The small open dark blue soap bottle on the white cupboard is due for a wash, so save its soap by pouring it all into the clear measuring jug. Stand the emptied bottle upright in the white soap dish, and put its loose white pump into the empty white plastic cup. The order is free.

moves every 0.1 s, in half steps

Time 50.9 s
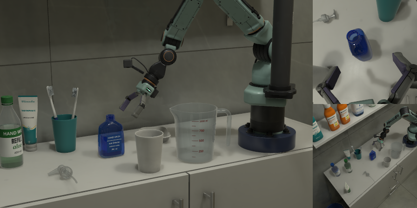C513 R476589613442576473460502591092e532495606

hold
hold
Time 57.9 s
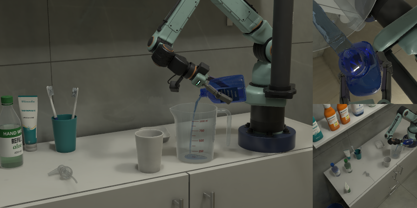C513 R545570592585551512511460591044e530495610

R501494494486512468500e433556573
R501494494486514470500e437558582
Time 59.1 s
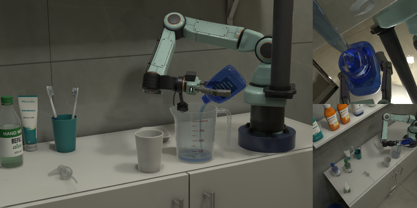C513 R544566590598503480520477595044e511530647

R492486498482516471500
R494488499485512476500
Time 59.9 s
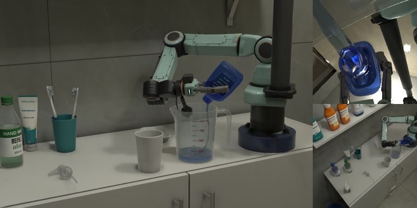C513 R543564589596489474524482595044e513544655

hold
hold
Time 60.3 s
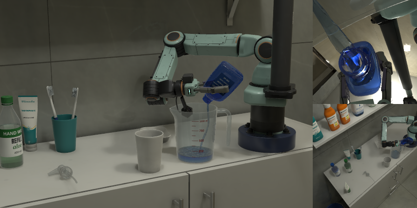C513 R543564589596489474524482595044e513544655

hold
hold
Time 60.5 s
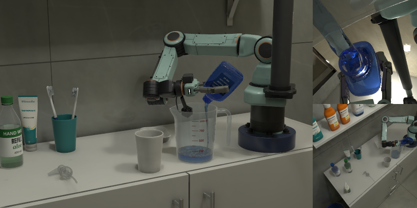C513 R543564589596489474524482595044e513544655

hold
hold
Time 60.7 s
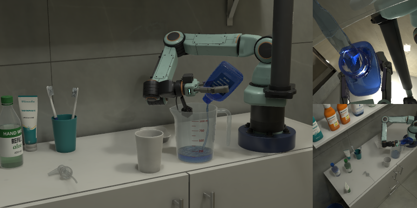C513 R543564589596489474524482595044e513544655

hold
hold
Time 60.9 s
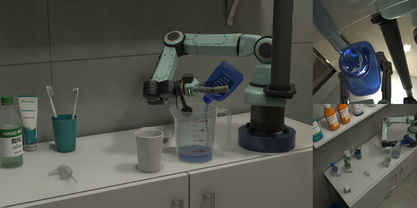C513 R543564589596489474524482595044e513544655

hold
hold
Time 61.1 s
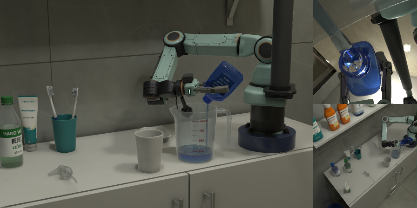C513 R543564589596489474524482595044e513544655

hold
hold
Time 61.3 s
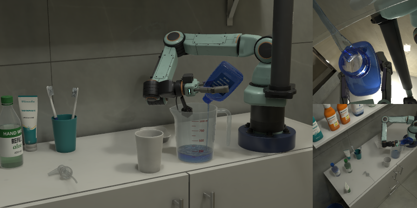C513 R543564589596489474524482595044e513544655

hold
hold
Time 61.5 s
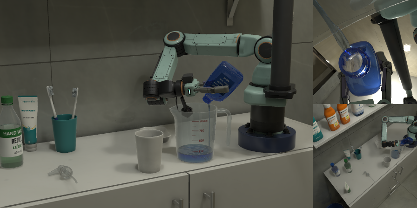C513 R543564589596489474524482595044e513544655

hold
hold
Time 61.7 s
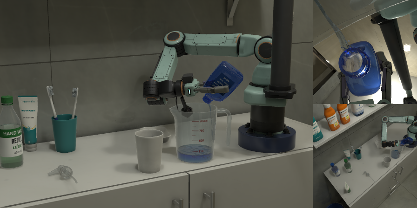C513 R543564589596489474524482595044e513544655

hold
hold
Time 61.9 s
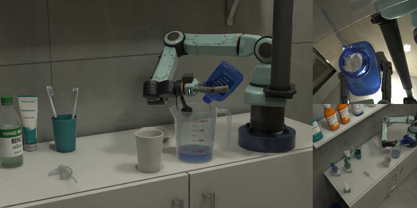C513 R543564589596489474524482595044e513544655

hold
hold
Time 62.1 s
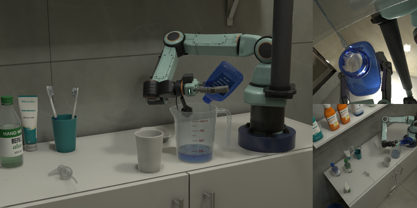C513 R543564589596489474524482595044e513544655

hold
hold
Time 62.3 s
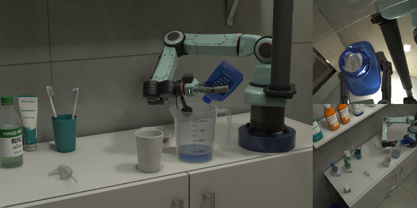C513 R543564589596489474524482595044e513544655

hold
hold
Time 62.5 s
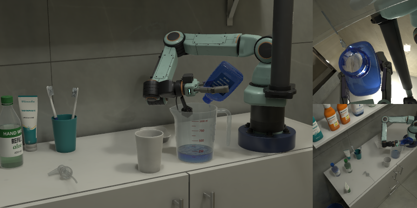C513 R543564589596489474524482595044e513544655

hold
hold
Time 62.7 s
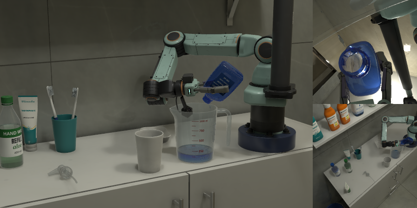C513 R543564589596489474524482595044e513544655

hold
hold
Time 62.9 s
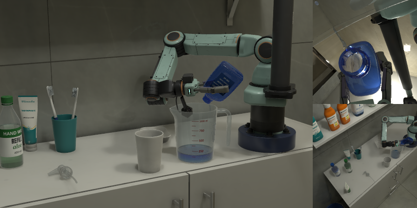C513 R543564589596489474524482595044e513544655

hold
hold
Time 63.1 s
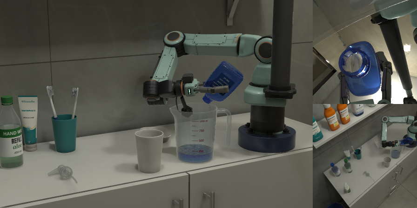C513 R543564589596489474524482595044e513544655

hold
hold
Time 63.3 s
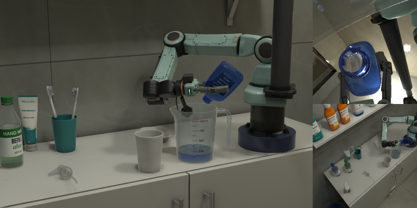C513 R543564589596489474524482595044e513544655

hold
hold
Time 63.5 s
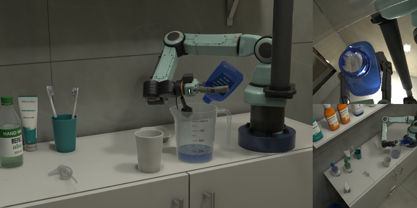C513 R543564589596489474524482595044e513544655

hold
hold
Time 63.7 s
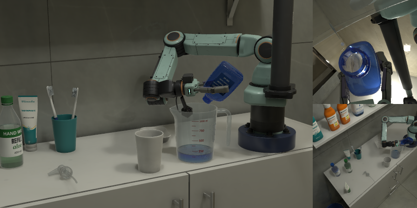C513 R543564589596489474524482595044e513544655

hold
hold
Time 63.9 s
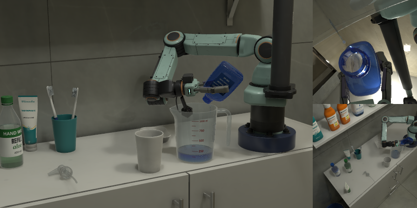C513 R543564589596489474524482595044e513544655

hold
hold
